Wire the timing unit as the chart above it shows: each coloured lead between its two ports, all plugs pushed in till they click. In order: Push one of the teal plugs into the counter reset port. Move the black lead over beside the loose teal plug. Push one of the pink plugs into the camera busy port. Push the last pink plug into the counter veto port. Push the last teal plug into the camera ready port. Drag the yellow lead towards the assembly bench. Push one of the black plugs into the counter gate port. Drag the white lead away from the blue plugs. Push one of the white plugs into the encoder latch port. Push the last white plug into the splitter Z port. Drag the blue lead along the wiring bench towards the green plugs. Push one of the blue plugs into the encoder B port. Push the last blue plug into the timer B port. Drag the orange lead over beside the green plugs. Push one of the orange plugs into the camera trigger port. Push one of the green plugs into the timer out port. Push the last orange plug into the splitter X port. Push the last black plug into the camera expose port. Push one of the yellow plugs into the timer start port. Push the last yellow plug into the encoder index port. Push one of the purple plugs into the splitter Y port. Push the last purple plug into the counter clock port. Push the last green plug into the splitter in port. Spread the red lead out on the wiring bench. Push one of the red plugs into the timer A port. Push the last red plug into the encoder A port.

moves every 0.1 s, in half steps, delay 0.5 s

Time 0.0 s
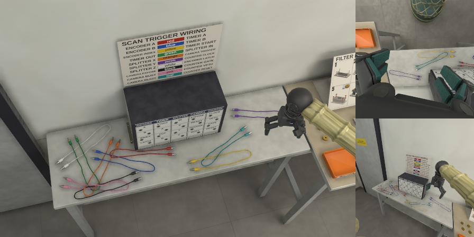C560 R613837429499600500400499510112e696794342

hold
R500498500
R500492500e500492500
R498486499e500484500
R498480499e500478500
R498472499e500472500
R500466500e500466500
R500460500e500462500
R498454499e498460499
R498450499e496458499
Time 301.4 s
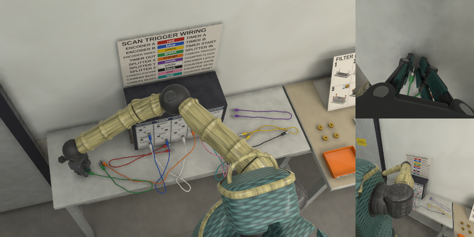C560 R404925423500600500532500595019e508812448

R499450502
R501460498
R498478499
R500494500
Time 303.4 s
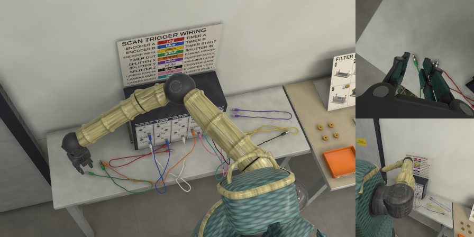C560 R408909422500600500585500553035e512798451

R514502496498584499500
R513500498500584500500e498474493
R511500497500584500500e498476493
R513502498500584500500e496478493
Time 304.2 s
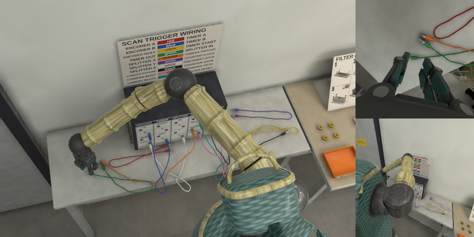C560 R414910421499600499573500432035e512788449

R513506498500580500500e491472483
R515516498500558500500e490486486
R514524496500532500500e492502493
R509520499e495504496
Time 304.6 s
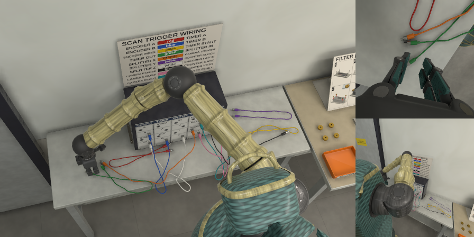C560 R417910420498600500517500401035e510781447

R502508501500502500500e495502496
Re500502500
hold
hold
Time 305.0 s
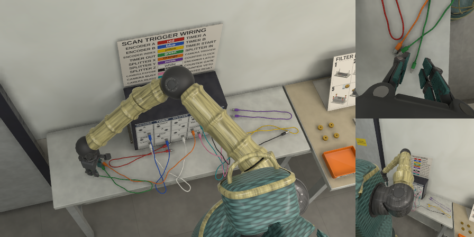C560 R420914420498600500473500404035e508778444

hold
R497518495500498500491
R496536493
R497540495
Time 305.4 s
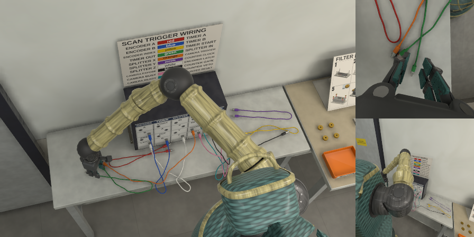C560 R420915420498600500472500404035e508778443

R499532498
R501524498e494520500
R501518498e498514501
R500510500e496508499
R499504502502498501475e498504499
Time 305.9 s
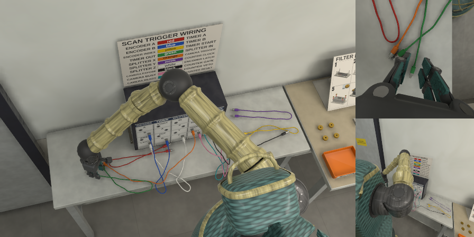C560 R420920419498600500472500404026e506782442

hold
R500502500500500500500
hold
R500500500
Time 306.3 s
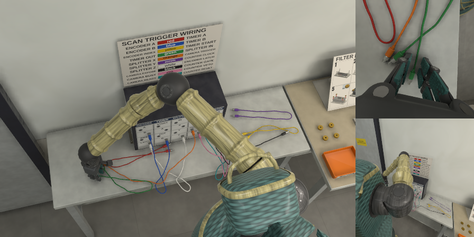C560 R420925419498600500472500404026e505786442

R500492500
R500480500
R500462500
R504444499
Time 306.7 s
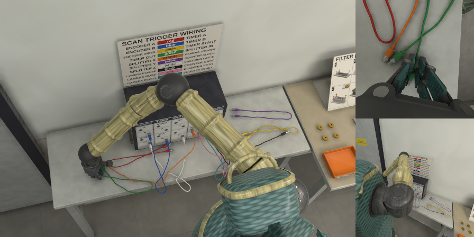C560 R420925419498600500473500404011e505786442

R510416501e531442509
R520394502500502500500e544426513
R541388504500506500500e555412513
R559392505498512499500e567408514
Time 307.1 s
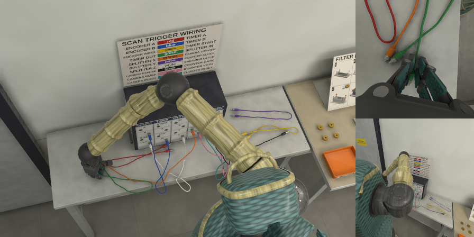C560 R420922419498600501473500404011e506782442

R581408510499526498500e576406513
R598424513499538498500e580406506
R611442513500546500500e582410500
R617458513501552498500e579418495
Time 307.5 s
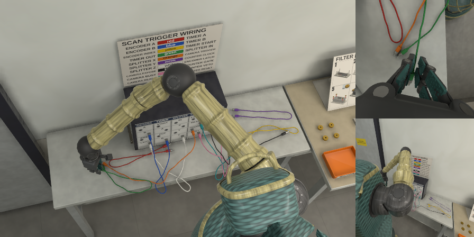C560 R422906419498600501472500404011e512771444

R623474515501554498500e572424489
R625488515501554498500e565430484
R626502518499556498500
R626514520499558498500
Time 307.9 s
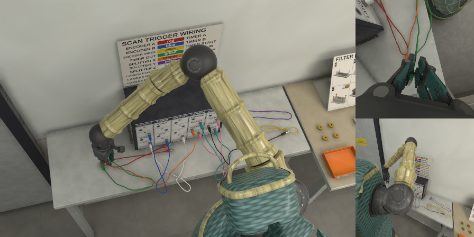C560 R442884422497600501451500413011e532744445

R618532525501558498500e519460472
R603550532502552499500e496480478
R571572542501532498500e470516497
R535586550e455544518
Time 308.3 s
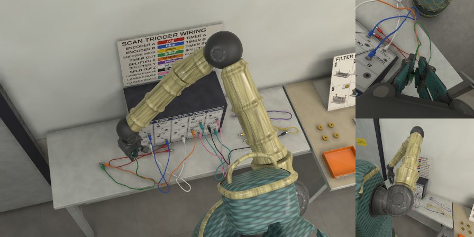C560 R469879425497600503421500439011e547729442

R512576543e458550523
R501554530e467538513
R498524514e480518504
R496504505e494504500
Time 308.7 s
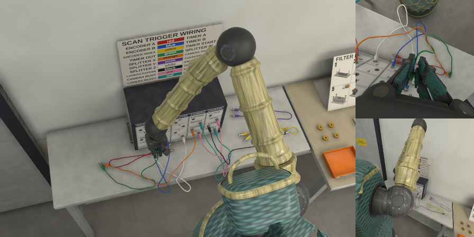C560 R493888431498600503403499475011e547725438

Re498500499
hold
hold
R497498503499502502500
